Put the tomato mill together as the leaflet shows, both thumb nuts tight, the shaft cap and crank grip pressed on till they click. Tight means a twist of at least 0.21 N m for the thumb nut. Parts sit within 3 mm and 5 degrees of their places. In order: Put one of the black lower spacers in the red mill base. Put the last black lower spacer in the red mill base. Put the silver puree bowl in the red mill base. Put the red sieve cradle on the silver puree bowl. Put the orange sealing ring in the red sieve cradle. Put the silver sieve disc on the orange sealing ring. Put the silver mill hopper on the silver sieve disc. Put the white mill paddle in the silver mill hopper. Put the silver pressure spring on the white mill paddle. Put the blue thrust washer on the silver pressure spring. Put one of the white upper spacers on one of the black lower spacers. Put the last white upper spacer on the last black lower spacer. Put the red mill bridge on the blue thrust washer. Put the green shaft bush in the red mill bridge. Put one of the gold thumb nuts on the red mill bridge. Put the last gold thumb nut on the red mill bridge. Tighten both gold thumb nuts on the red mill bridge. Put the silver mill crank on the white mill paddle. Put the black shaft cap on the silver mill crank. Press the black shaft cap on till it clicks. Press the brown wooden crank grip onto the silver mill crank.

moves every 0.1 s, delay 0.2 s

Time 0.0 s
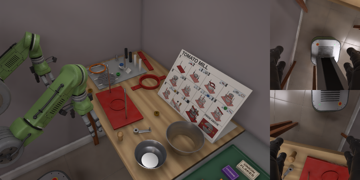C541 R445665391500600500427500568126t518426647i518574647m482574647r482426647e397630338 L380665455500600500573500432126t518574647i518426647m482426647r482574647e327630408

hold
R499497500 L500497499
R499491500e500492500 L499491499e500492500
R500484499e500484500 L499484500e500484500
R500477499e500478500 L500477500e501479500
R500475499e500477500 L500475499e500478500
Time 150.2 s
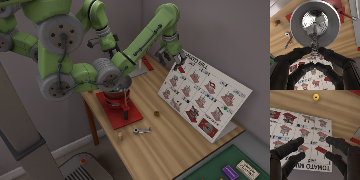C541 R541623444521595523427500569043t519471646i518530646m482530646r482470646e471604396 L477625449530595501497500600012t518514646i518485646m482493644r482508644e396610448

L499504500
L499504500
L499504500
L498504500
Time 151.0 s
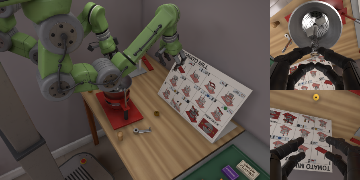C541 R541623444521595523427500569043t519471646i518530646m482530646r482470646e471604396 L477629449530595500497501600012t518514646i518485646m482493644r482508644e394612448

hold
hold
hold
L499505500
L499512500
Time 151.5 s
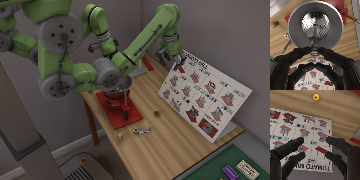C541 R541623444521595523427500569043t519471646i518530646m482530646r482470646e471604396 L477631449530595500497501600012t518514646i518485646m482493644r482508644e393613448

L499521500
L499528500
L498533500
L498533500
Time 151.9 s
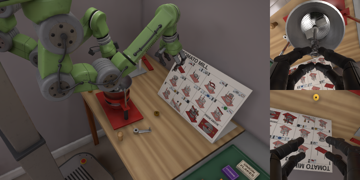C541 R541623444521595523427500569043t519471646i518530646m482530646r482470646e471604396 L477636449530595500497501600012t518514646i518485646m482493644r482508644e392616448

L498526500
L499518500
L499511500i500507498
L498508500
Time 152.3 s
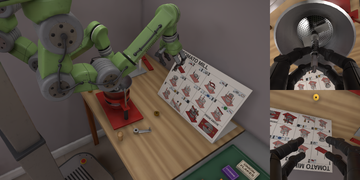C541 R541623444521595523427500569043t519471646i518530646m482530646r482470646e471604396 L477649449530596500497501600012t518514646i518485646m482493644r482508644e389623448

hold
hold
hold
Lt500497499i500504499
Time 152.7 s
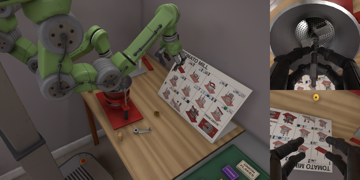C541 R541623444521595523427500569043t519471646i518530646m482530646r482470646e471604396 L477653449530595500497501600012t518513646i518485647m482493644r482508644e387624448

Lt500501500i500501500
Li500499500m500499500r500501500
Lt500502500i500498500m500498500r500502500
Lt500502500i500498500m500497500r500503500
Lt500503500i500497500m500496500r500504500
Lt500508500i500492500m500489502r500511502
Lt500513500i500487499m500482502r500517502
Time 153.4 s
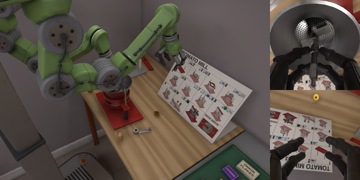C541 R541623444521595523427500569043t519471646i518530646m482530646r482470646e472604396 L477653449530595500497501600017t518516647i518483647m482491644r482509644e387624448

Li500490500m500484502r500516502
Li500494500m500489501
Lr500505501
hold
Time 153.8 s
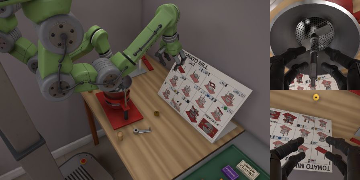C541 R541623444521595523427500569043t519471646i518530646m482530646r482470646e471604396 L477653449530595500497501600040t518528647i518472647m482476646r482524646e387624448

L499491499
L499475499m500499500r500501500
L499459500
L498450502
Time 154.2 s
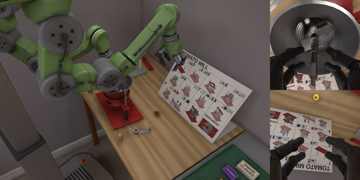C541 R541623444521595523427500569043t519471646i518530646m482530646r482470646e471604396 L477651449530595500497501600043t518530647i518470647m482471646r482529647e388624448

L496456513500499501500
L491475532500497504500
L487493548500495506500
L486504554500495506500
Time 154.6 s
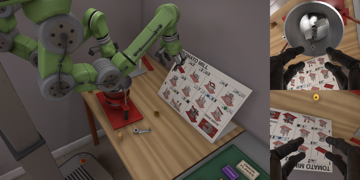C541 R541623444521595523427500569043t519471646i518530646m482530646r482470646e471604396 L476633451530595500496501600043t518530647i518470647m482470646r482530647e393615449

L486508555500495506500
L486510554500495506500
L486516551500495506500
L487525547501495505500
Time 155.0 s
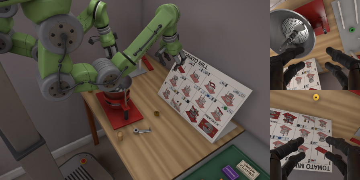C541 R541623444521595523427500569043t519471646i518530646m482530646r482470646e472604396 L471633473522598501489501599043t518530647i518470647m482470646r482530647e393611453

L489533542501496505500
L490538539501496505500
L490541538500496504500
L490542537500496503500
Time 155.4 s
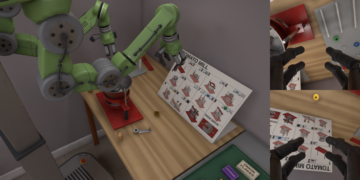C541 R541623444521595523427500569043t519471646i518530646m482530646r482470646e471604396 L466643493513599501483501598043t518530647i518470647m482470646r482530647e395612459

L490542536500496503500
L490542536500496504500
L490542536501497504500
L491541536501497503500
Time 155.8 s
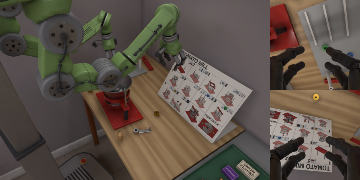C541 R541623444521595523427500569043t519471646i518530646m482530646r482470646e471604396 L462661509507600501477501597043t518530647i518470647m482470646r482530647e397618464

L492538532500497502500
L493531527500497502500
L495520517501498501500
L498508507
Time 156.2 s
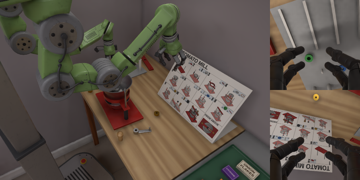C541 R541623444521595523427500569043t519471646i518530646m482530646r482470646e471604396 L458678524501600499473501596043t518530647i518470647m482470646r482530647e400621472

hold
L499499499
hold
B503500500
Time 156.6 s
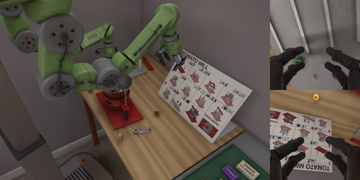C541 R541623444521595523427500569043t519471646i518530646m482530646r482470646e471604396 L457684529500600500471500596043t518530647i518470647m482470646r482530647e401621475

B512500500
B525500500
B535499500
B541499500
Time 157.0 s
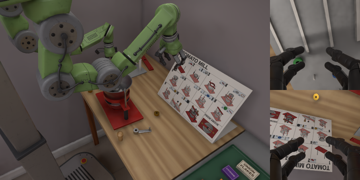C541 R542623444521595523427500569043t519471646i518530646m482530646r482470646e473604397 L457683529501600500471500596043t518530647i518470647m482470646r482530647e402621476

B542499500
B537499500
B528499500
B516500500
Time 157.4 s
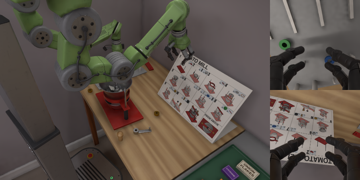C541 R554624457521595523427500569043t519471646i518530646m482530646r482470646e484604409 L470684542500600500471500596043t518530647i518470647m482470646r482530647e414621488

hold
hold
hold
hold
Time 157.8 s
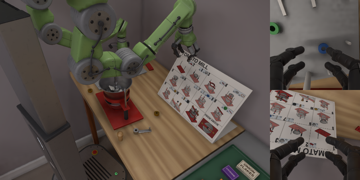C541 R560624463521595523427500569043t519471646i518530646m482530646r482470646e489604414 L475684548500600500471500596043t518530647i518470647m482470646r482530647e419621493

L503502503
hold
hold
hold
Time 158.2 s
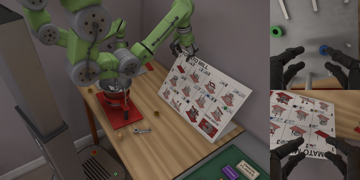C541 R559623462521595523427500569043t519471646i518530646m482530646r482470646e490604414 L474684547500600500471500596043t518530647i518470647m482470646r482530647e419621493

hold
hold
Lt500501500
Lt500507502i500493502m500493502r500507502
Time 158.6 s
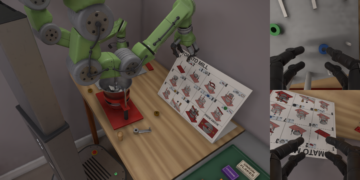C541 R559623462521595523427500569043t519471646i518530646m482530646r482470646e489604414 L475684547500600500471500596043t518530647i518470647m482470646r482530647e419621493

Lt500518503i500479503m500479504r500521503
Lt500531502i500466501m500468502r500533501
Lt500534498i500465498m500465498r500535498
Lt500522497i500476496m500475496r500525496
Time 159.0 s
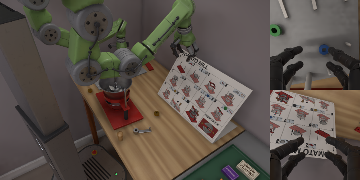C541 R559623462521595523427500569043t519471646i518530646m482530646r482470646e489604414 L475684547500600500471500596060t518538649i518462649m482462649r482538649e419621493

Lt500513497i500488497r500513497
Lt500507499
hold
Lt500501500
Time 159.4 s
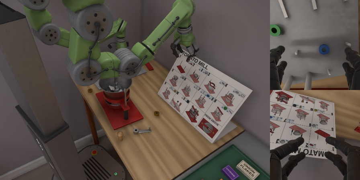C541 R559623462521595523427500569043t519471646i518530646m482530646r482470646e489604414 L475684547500600500471500596126t518571647i518428647m482428647r482573647e419621493

L501500503t500492500i500504500m500504500r500495500
L504501513t500486500i500510500m500510500r500490500
L505503519i500512500m500512500r500488500
L504508515500499500500t500491500i500511500m500512500r500488500
